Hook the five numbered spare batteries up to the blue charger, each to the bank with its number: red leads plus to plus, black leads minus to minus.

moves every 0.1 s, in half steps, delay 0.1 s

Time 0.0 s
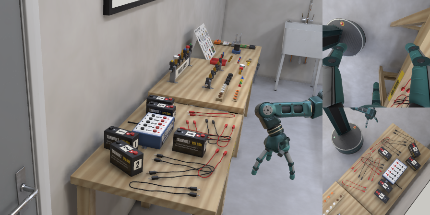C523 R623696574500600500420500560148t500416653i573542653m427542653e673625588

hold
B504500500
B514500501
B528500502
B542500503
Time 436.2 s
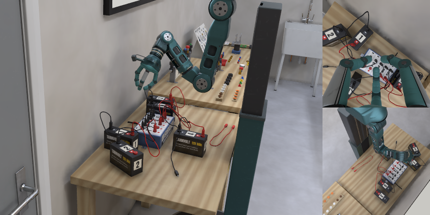C523 R485649662464593502518505598026t500479652i518511652m481511652e557638662

hold
hold
R504506482503486503500
R507512459507470510500
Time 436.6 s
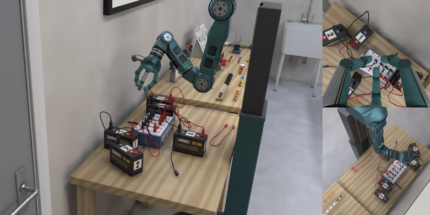C523 R485649662464593502518505598026t500479652i518511652m481511652e557639662

R509516439512454516500
R512518429516444522500
R518520425517440525500
R524522425515438526500
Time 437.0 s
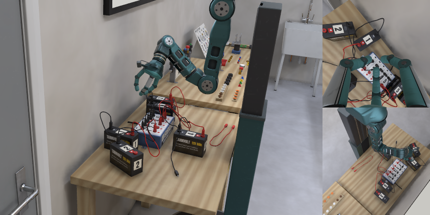C523 R486652651454589498489497599026t500479652i518511652m481511652e563639659

R529524428514438523500
R531524429512436523500
R530524430510436522500
R530524430509434524500
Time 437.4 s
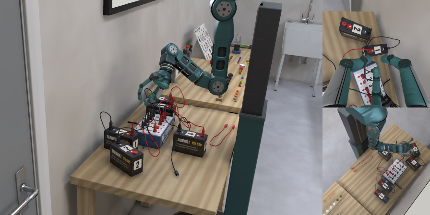C523 R492657635443581484450481584026t500479652i518511652m481511652e573639658

R524522430507436523500
R518520429506436522500
R513518429503436523500
R512520429503434523500
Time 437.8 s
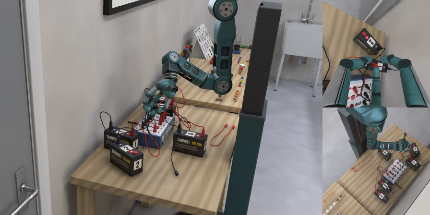C523 R497662618444572459420464548026t500479652i518511652m481511652e576639660

R512526429503434523500
R518534429505434519500
R530550437504434515500
R544566445505436509500
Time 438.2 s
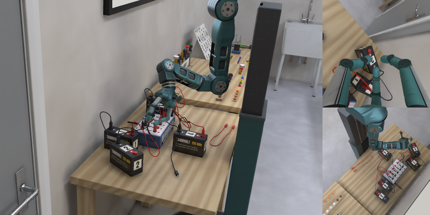C523 R501668603458565437414450507026t500479652i518511652m481511652e570639659

R554580462505442502500
R557588479508448497500
R559594495510456491500
R559594506512460488500
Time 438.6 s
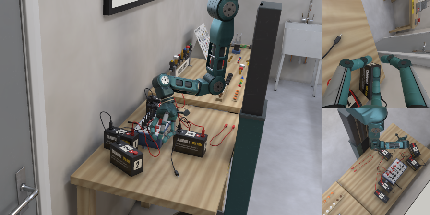C523 R511683595481567428418449474026t500479652i518511652m481511652e568639658

R559596515512464483500
R552592521511468481500
R541572520509476484500
R529548515507484488500
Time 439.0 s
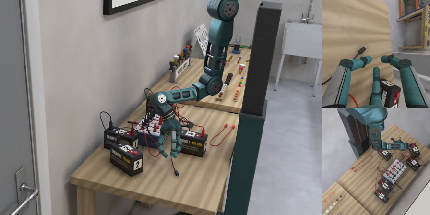C523 R525705599511573433424462447026t500479652i518511652m481511652e562639656

R514524508505492493500
hold
hold
R500498500500500500500
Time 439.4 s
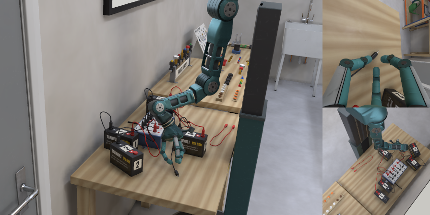C523 R528709600517574435425467442026t500479652i518511652m481511652e561639655

hold
hold
R503516484500498500500
R507530470
R507540468
